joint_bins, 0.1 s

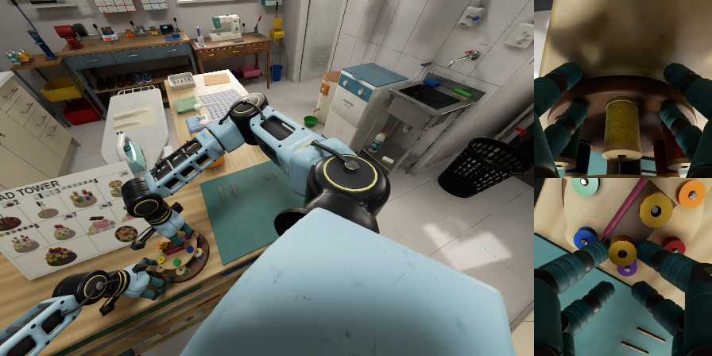R joints 84 36 -105 103 81 -74 68, 437 -116 133, 0 -1 -100, 100 1 0, 17, tips 19 -17 131, 19 17 132, -19 15 131, -19 -15 131. L joints 76 18 -117 77 -81 41 47, 457 6 26, -4 -35 -94, 99 -10 0, 60, tips 19 38 131, 19 -38 131, -19 -38 131, -19 39 131. Torso joints 889. Base. Head -60 50. Camera 91 -66 684, 32 -55 -77, -86 -51 0

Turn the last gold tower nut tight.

126 130 131 131 126 126 168 0 128 135 125 128 119 123 128 119 123 128 137 123 128 128 128 128 128 128 128 137 128 128 128 128 128 128 128 128 128 128 127 128 128 128 128 128 128 128
